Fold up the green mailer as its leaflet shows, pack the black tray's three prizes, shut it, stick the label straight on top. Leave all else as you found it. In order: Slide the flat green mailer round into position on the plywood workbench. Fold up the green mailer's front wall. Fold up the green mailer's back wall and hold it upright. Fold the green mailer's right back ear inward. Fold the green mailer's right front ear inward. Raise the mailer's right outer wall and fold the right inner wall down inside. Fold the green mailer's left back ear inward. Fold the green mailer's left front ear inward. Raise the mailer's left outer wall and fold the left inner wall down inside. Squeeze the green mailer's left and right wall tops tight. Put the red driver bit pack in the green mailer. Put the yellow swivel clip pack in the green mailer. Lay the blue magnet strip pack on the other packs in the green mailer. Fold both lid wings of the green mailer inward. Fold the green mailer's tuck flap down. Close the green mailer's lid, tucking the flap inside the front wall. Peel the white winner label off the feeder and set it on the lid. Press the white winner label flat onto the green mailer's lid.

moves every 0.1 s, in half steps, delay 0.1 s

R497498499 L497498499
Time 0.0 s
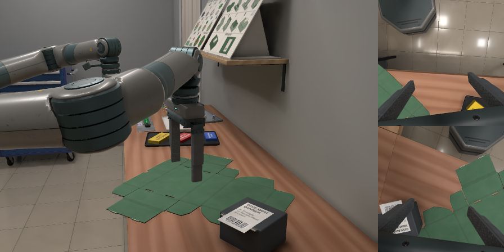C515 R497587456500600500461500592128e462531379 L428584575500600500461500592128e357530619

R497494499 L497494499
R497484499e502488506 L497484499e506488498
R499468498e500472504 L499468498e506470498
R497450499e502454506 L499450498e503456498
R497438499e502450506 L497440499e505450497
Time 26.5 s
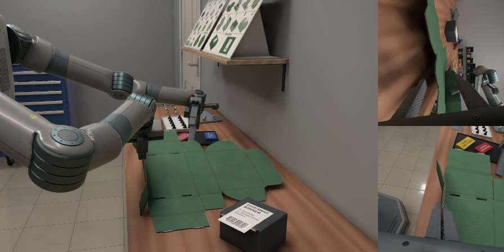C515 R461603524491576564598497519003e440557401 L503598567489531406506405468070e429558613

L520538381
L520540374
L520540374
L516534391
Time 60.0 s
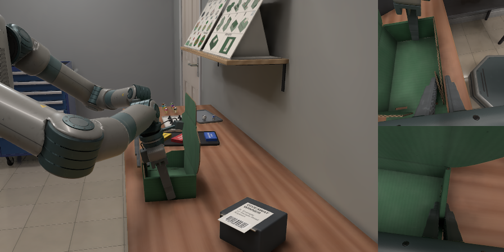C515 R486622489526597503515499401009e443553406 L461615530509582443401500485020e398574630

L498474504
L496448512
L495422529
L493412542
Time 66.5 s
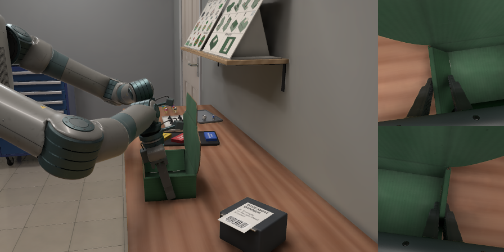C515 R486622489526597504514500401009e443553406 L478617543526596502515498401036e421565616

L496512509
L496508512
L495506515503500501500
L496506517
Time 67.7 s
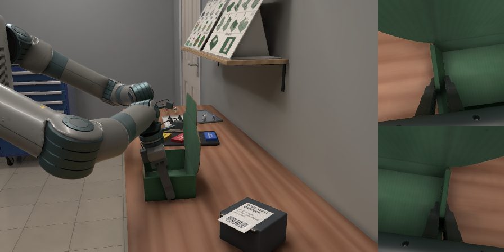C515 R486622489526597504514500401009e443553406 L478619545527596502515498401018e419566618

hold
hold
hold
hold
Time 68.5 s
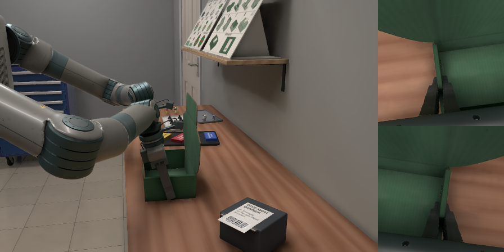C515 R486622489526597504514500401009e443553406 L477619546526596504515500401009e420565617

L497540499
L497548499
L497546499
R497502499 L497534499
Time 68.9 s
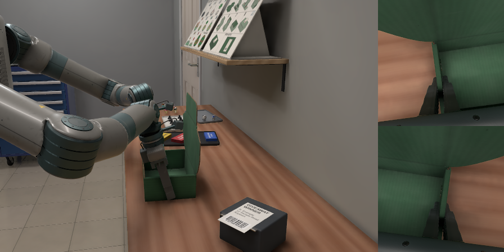C515 R486622489526597504514500401009e443553406 L478621546527596504514501401010e420566617

R497488499 L497502499
R497470499499498503515 L497474499499500503514
R499444498498498508500 L497446499498500508500
R497420499499498513500e523448509 L497418499497500514500
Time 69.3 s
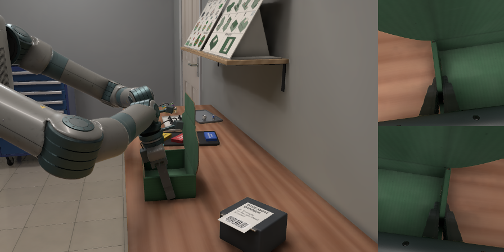C515 R486622489525597503514500401010e443553406 L477622546526596504514501401016e419567617

R494408499499500513500e524440508 L494404499
R493408500 L493404497498500508500e537440503
R494426499 L493426497e530440507
R494450499499500503476 L497450499499500503476e524448508
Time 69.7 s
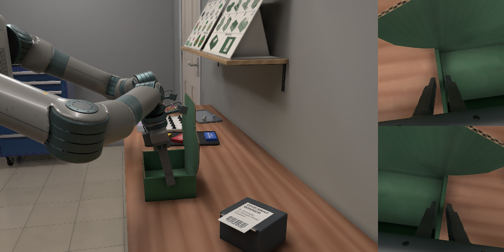C515 R486609489520598503515500401024e447544406 L477609546520598503514500401024e424560617

R496478498 L497478499e512470504
R497496499 L497496499
R500514500 L497512499
R497526499 L497524499
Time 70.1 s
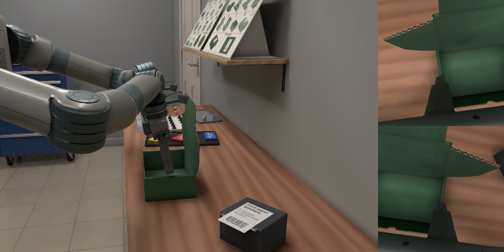C515 R486603489519598503515500401000e448541406 L477603546519598503514500401000e426554618

R497530499 L497530499
R497530499 L497530499
R499530498 L497530499
L498530501
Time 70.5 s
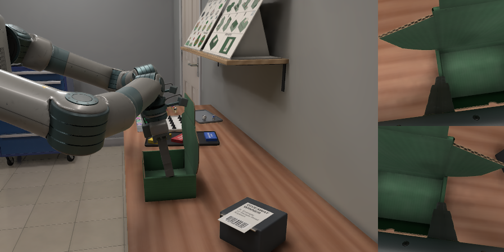C515 R486605489519598503515500401000e447542407 L477605546520598502514499401000e426555619

L498530501
hold
hold
hold
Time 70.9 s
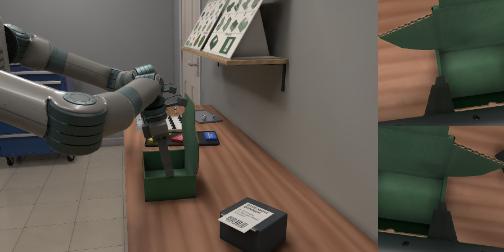C515 R486605490519598503515500401000e447542407 L477605546520598502514499401000e426555618

hold
R500508496 L501508502
R498484494 L500486500
R483456492 L486458497e512472504
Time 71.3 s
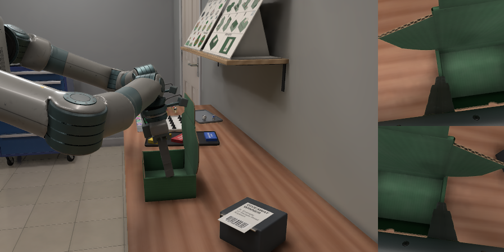C515 R486605489519598503515500401000e448542407 L477605546519598502514499401000e426555618

R467432492 L470432493e518446510
R462434493 L462434493e515446512
R471458495
L486484497
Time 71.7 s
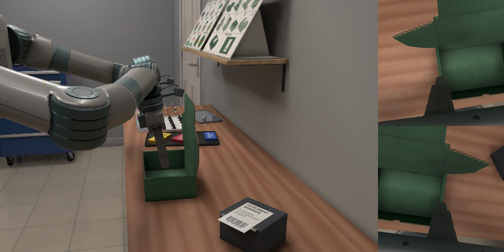C515 R482597488519598503515500401000e448539405 L474597545520598503514500401000e428549620

hold
hold
hold
hold
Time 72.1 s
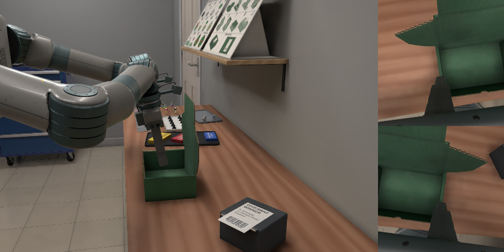C515 R481596488518598502515500401000e448538404 L473596545519598503514500401000e428547620

hold
R496498498 L496498498
L498498497
hold
hold
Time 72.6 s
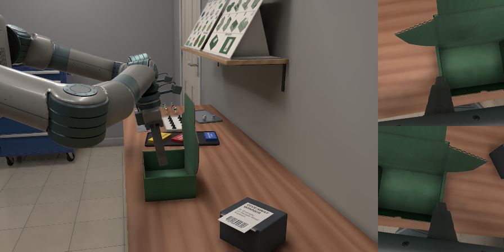C515 R481596488518598502515500401000e448538404 L473596545519598502514500401000e428547620

hold
L497498499
R498500504 L495498503 B500500498
R497500511500498500500 L493498511500498500500 B500500494
R498500520500496500500 L491498520500496500500 B500500491
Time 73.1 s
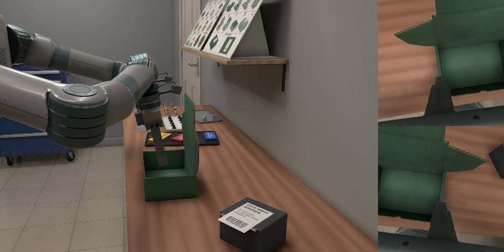C515 R481596488518598502515500401000e448538404 L473596545519598502514500401000e429547620

R499498529502494499500 L488498529500494500500 B500500487
R501498539502492499500 L485500536502492499500 B500500484
R501498547500490500500 L482500542502490499500 B500500482
R500498552500490500500 L480500548500490500500 B500500480
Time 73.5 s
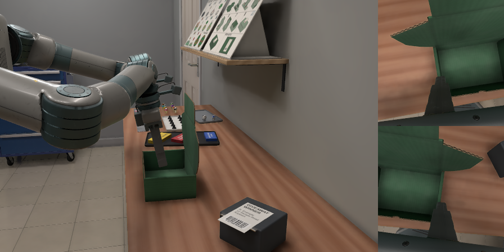C515 R481596487519598503514500401000e446538403 L473596544519598502513500401000e431547620

R500498557500488500500 L479498553500488500500 B500500478
R500498557500488500500 L478498554500488500500 B500500478
R500498557500488500500 L478498554500488500500 B500500479
R499500555500490500500 L479498553500488500500 B500500480
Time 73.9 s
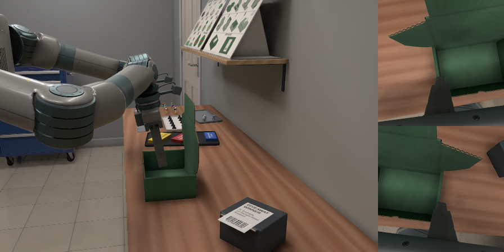C515 R481596486518598502514500401000e442538404 L473596543520598502513500401000e433546620

R500500552502490499500 L480498548500490500500 B500500481
R499500548501492497500 L482498542501492502500 B500500483
R500498540501492497500 L483498537501492502500 B500500486
R500498531500494500500 L488498529 B500500489
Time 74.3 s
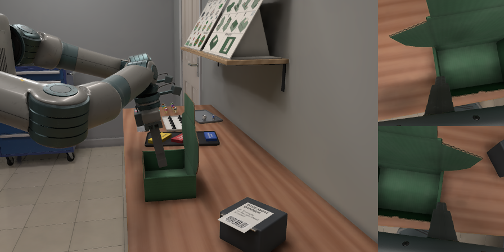C515 R481596486519598502514500401000e439538405 L473596543519598502513500401000e435545621

R499498522500496500500 L489498521500496500500 B500500493
hold
L496498505
hold
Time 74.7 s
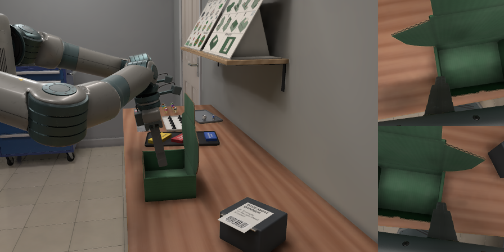C515 R481596487519598502514500401000e438537406 L473596544519598502514500401000e435544622

hold
hold
R488490489 L492498533
R482482478 L487498572
R488466465 L480498622500492500500
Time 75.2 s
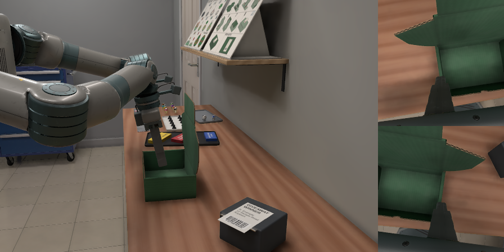C515 R480596487519598502514500401000e438537406 L473596547519598502514500401000e434544623

R499454458500494500500 L477500654502484499540
R517448456502472499500 L488504676502466496540
R529446456505444497540 L502512683504450495540
R535446459507422496500 L525522683504440495540
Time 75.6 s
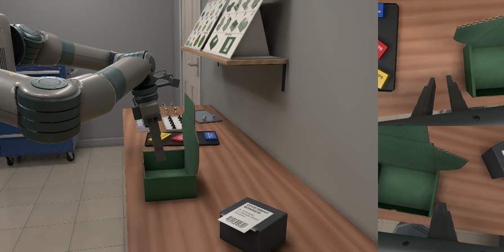C515 R481589481519598504522500402000e437534400 L470597571519598505525500403040e418537639

R538446459508412495500 L546528679504434495532
R540446463508410495500 L563534675506434494500
R540448466508408495500 L573538672506432494500e480486513
R545450470508408495500 L576542670506432494500
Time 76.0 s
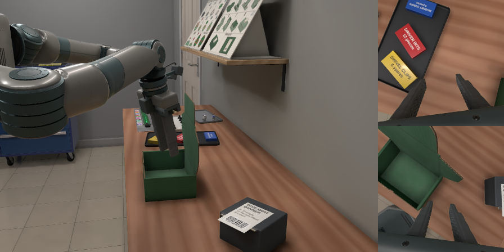C515 R487581475516597517564503423040e435529391 L478602599518597513557501418072e405530648

R550454471507406493500 L578542666506434494500
R555460475507406493500 L568538646506444494500
R559468482507406493500 L557530620506458494500
R562478494510408494500 L536518576504474495500
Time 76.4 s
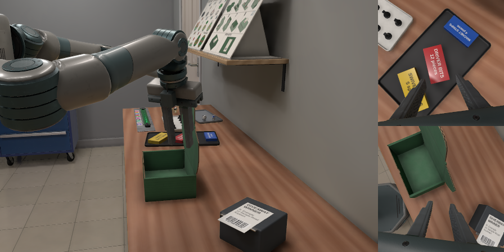C515 R496574471507596527593503464040e434525389 L490609625514597521581501442072e404530649

R561486504510412494500 L520508539
R551498513507432496500
R538506519504456495500
R521506515
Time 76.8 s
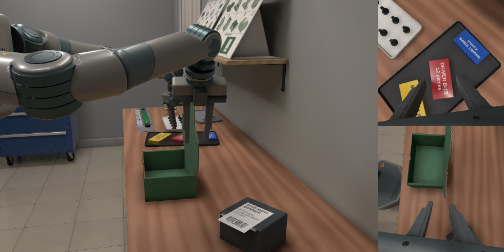C515 R505572471496594532600502508040e439523399 L494611632514596523586500449072e406531648

R508504509501490497500
hold
hold
hold
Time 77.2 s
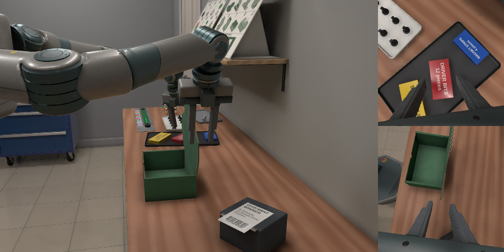C515 R507573473495594533599501515040e440522404 L494611632514596524586500449072e406531648

hold
L497498499
hold
L497510499
L496530500500502500500
L497550502500504500500
L498560504
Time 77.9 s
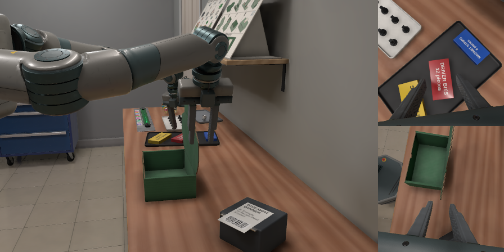C515 R507573473495594532599500515040e440522404 L494612632514596524586500449072e406532648

L499554503
L499536503
L500518500
hold
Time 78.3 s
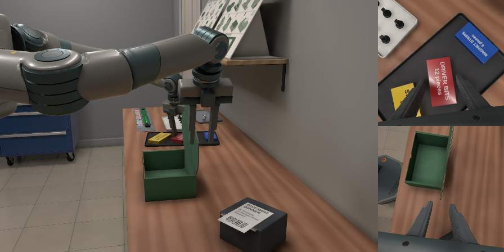C515 R508573473495594532599500515040e440522404 L494621633514596523585500447072e406535647

hold
hold
L497498499500500500483
hold
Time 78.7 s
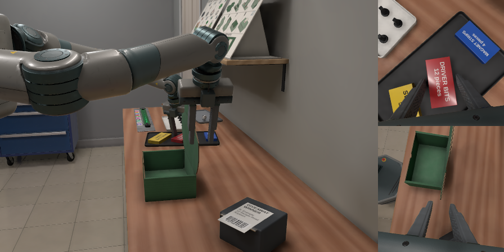C515 R507573473495594532599500515040e440522404 L494622633515596523585500447072e406536646

hold
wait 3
L496490498
L496478498
L496450493
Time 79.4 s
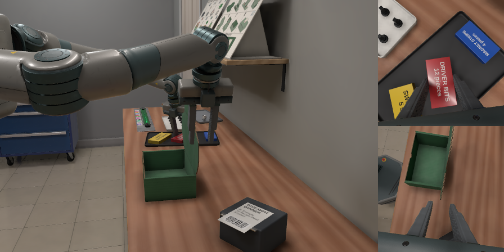C515 R508573473495594532599500515040e440522404 L494622633514596523585500447058e406536646

L491422482
L474406448500508500500
L453404411500516500500
L438420379500528500500
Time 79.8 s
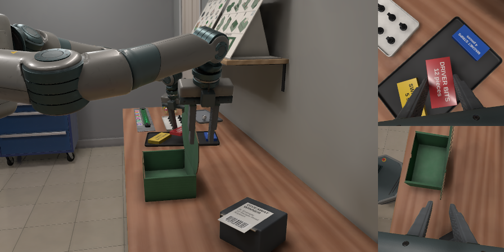C515 R508573473495594532599501515040e440522404 L492611629515596523584500446058e405532648

L428440356500536500500
L422454346500542500500
L421462342500544500500e520502490
L424464338498544501500
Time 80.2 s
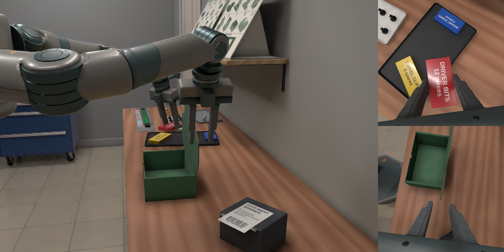C515 R507573473495594532599501515040e440522404 L481601607520596520572500431058e403529649

L430468333499544503500
L448472327499544503500
R499498498 L468478322498546501500
L493482320498546501500
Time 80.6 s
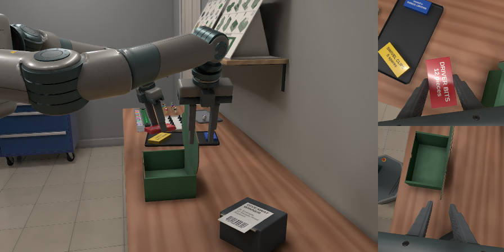C515 R507573473495594532599500515040e440522404 L471597581523596515553500415058e410532645

L511486318500544500500
L521488319500544500500e622552376
L525490319500544500500e617544367
L528490319500538500500e615516364
